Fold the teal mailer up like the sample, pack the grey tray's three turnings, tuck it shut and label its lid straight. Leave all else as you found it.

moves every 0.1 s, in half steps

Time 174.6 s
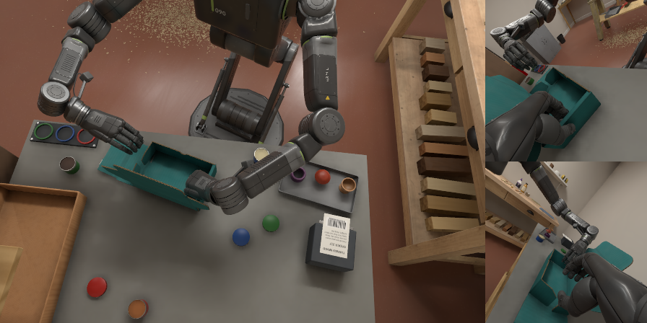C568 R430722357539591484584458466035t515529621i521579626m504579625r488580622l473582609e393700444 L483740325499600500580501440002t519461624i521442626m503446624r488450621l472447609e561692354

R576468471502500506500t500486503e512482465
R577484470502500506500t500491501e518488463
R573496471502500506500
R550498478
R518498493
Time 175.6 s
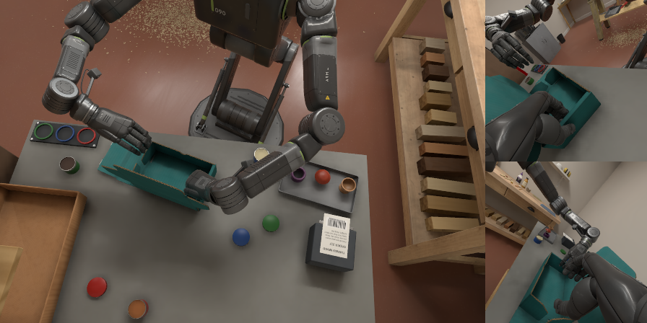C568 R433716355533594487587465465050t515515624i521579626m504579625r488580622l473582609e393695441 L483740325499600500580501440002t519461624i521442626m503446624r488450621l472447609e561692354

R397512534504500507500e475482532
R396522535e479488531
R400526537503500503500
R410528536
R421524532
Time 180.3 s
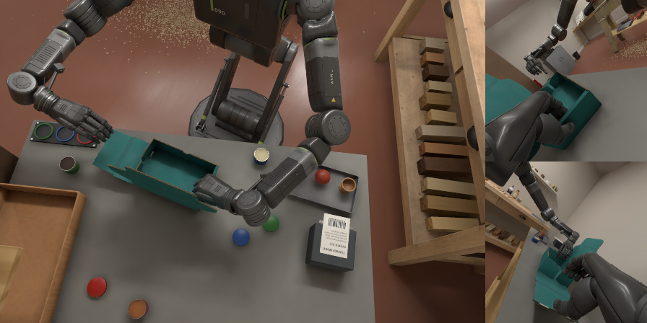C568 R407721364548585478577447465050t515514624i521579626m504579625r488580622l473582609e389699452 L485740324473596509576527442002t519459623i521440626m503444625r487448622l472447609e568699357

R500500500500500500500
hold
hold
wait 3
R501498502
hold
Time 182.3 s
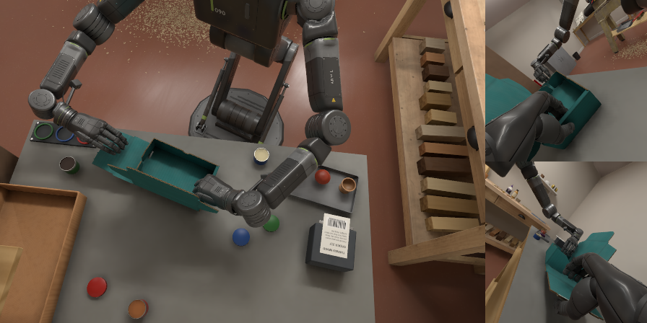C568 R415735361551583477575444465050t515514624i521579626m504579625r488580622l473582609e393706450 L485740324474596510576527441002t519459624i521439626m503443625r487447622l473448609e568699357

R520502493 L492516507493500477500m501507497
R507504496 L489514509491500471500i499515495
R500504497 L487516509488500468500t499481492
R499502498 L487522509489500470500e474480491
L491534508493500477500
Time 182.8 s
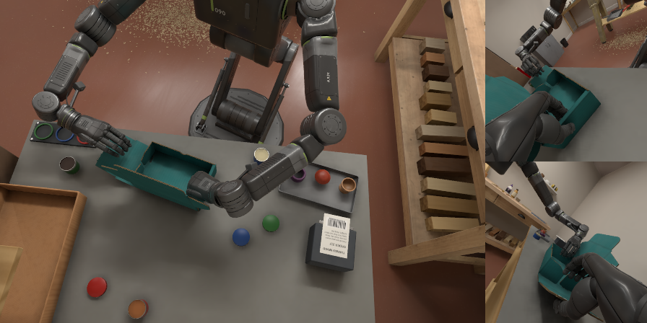C568 R417736360551583477575444465050t515514624i521579626m504579625r488580622l473582609e394707449 L483740325495600501580504440002t519460624i520440626m504444625r487448622l473448609e563693355

L497548505495500486500
R500498500 L500558506
L501560507i500512496m500505498
L502550506500500497500
L501536504
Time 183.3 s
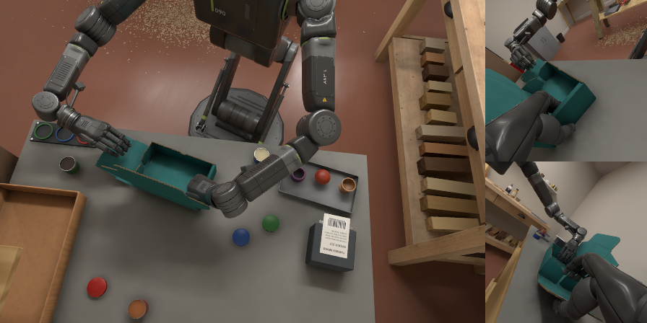C568 R417736360551583477575444465050t515514624i521579626m504579625r488580622l473582609e394707449 L483748325499600500580501440002t520461624i520441626m504445625r487449621l473448609e560695355

Rt500501501 L501532504
hold
L503532503
Rt500502500
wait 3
R499500496t500501499
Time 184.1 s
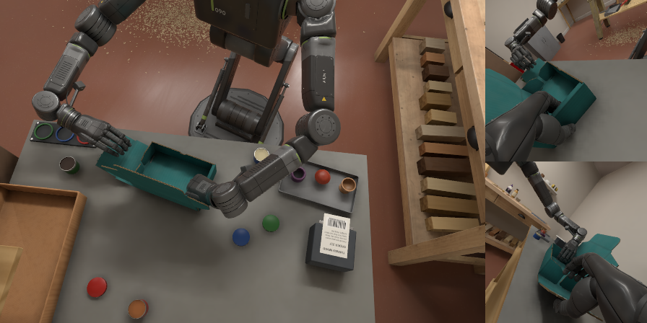C568 R417736361551583477575444465050t515514625i521579626m504579625r488580622l473582609e394707449 L482748325499600500580501440002t520461624i520442626m504446624r487450621l473448609e560696355

hold
hold
hold
R506488495501496504500
R513474491504494510500 L503530503
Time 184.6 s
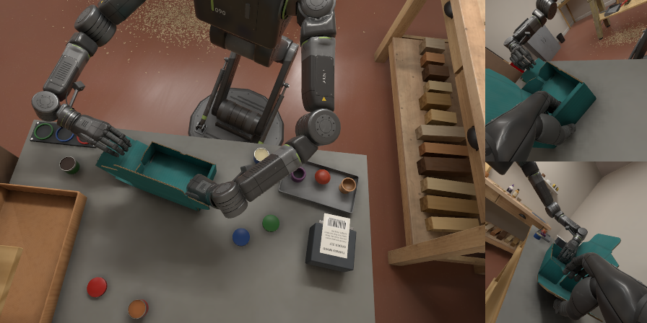C568 R417735360550584478577445466050t515515624i521579626m504579625r488580622l473582609e394706449 L482748325499600500580501440002t520461624i520442625m504446624r487450621l473448609e560696355

R527452485506492516500 L503528503
R538442480507490518500 L503526503
R551438477508492515500 L503524503
R563444474506496513500
R570454474504498510500e506476473
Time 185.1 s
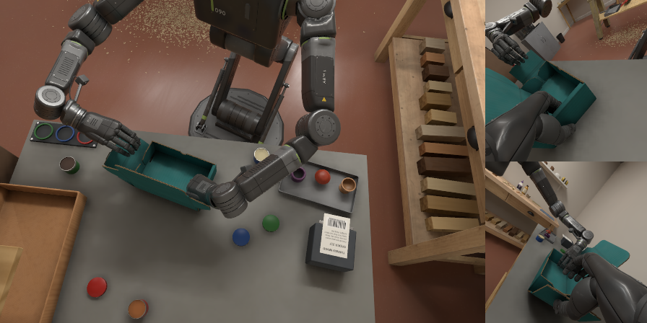C568 R429722355540591485585458468050t515514624i521579626m504579625r488580622l473582609e394700443 L483748325499600500580501440002t520461624i520442626m504446624r487450621l473448609e560695355

R574464472502498509500e511478470
R577476470502500506500t500502501e516486467
R577488470502500506500
R566498475501500504500
R545502482
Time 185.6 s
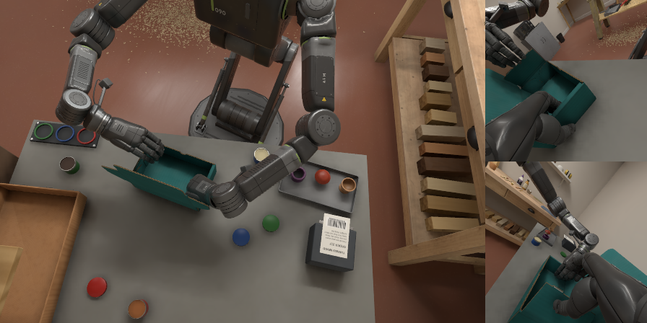C568 R446718349535593487587463468051t515513625i521579626m504579625r488580622l473582609e398696435 L482748325499600500580501440002t520461624i520442626m504446624r487450621l473448609e560695355

R506496498
R468488512501500502500t500504499
R430486524
R412488529503502503500
R400500531502500506500e469482532
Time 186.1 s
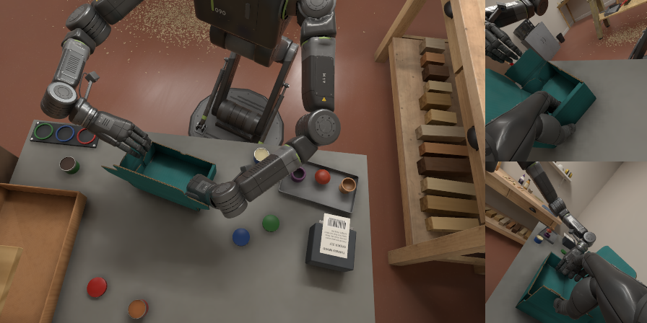C568 R434716353533594488588465467048t515516624i521579626m504579625r488580622l473582609e395695438 L482748325499600500580501440002t520461624i520442626m504446624r487450621l473448609e560695355

R397508531502500506500e472480529
R396518533502500506500t500499500
R397522534502500506500
R400526534t500498500 L504524505
R409528532
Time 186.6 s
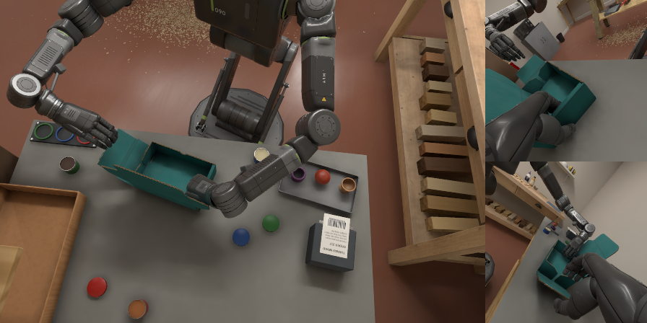C568 R408721361529595489589469467049t515515624i521579626m504579625r488580622l473582609e390692444 L482748325499600500580501440002t520461624i520442626m504446624r487450621l473448609e560695355

R429524525
R456516517
R480506507
R491500502
hold
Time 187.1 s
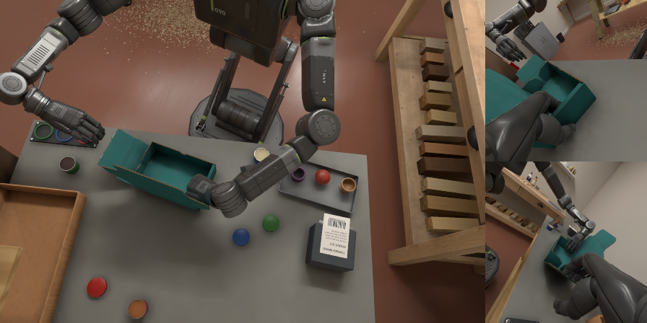C568 R399724365529595489589469467050t515514624i521579626m504579625r488580622l473582609e389691445 L482748325499600500580501440002t520461624i520442626m504446624r487450621l473448609e560695355

R502498499
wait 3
R503500500
hold
hold
R500498500
hold
hold
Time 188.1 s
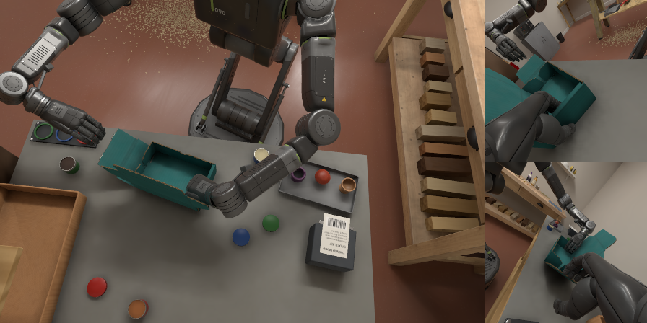C568 R399724365529595489589469467050t515514624i521579626m504579625r488580622l473582609e389691445 L482748325499600500580501440002t520461624i520442626m504446624r487450621l473448609e560695355

R498514501501500502500
R497530500
R506546498501500502500
R518546493e506516500
R536526487e504512502
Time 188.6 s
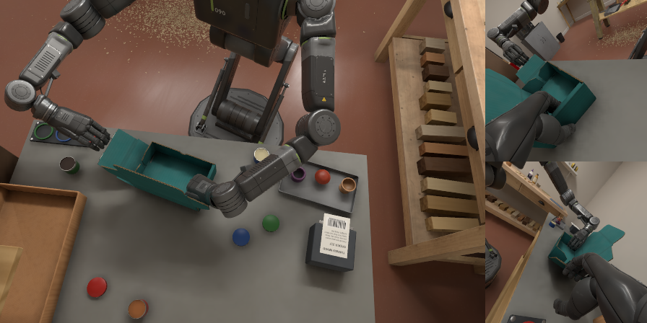C568 R401733364528595490589470466049t515514624i521579626m504578625r488580622l473582609e390694445 L482748325499600500580501440002t520461624i520442626m504446624r487450621l473448609e560695355

R550498481
R560480477m500504501
R564476476m500506501
R564470476500500500500m500506501
R564468476m500505501
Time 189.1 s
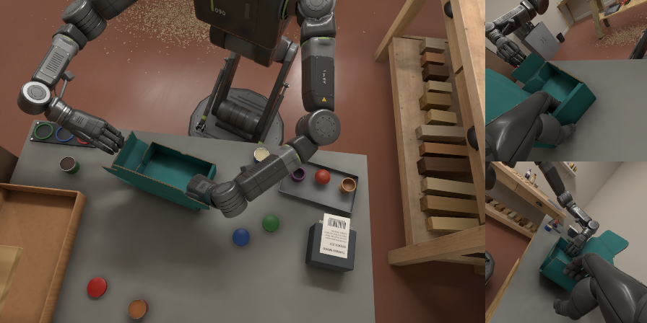C568 R415726359529595489589469467050t515514624i521579626m504580625r488580622l473582609e391695444 L482748325499600500580501440002t520461624i520442626m504446624r487450621l473448609e560696355

R566474475
R567480473
R567490473e514498477
R566498472m500499500e517498474
R560512471m500499500e520504474
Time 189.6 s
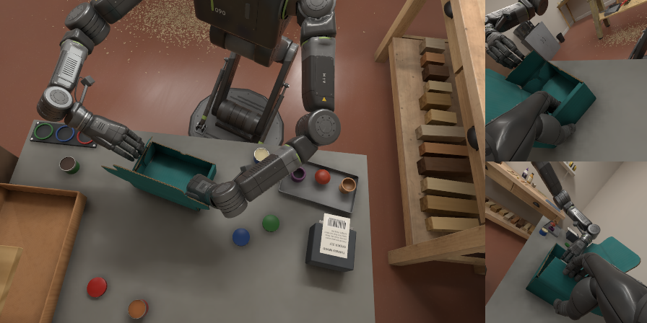C568 R431723352529595489589469467051t515514624i521579626m504581626r488580622l473582609e395695439 L482748325499600500580501440002t520461624i520442626m504446624r487450621l473448609e560695355

R557524471m500499500
R546540473m500499500
R536546477
R522542483i500502500
R512530489i500502500
